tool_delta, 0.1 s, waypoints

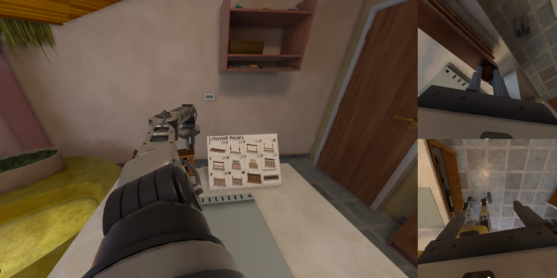R 336 176 -209, 0 100 0, 32 0 -95, 110. L -105 373 697, 1 100 0, 73 -1 68, 24. Base. Head 71 25. Camera 587, 0 42 91, 100 0 0

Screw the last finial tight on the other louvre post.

R500500500 L500500500501500581494 B500500500 E495500
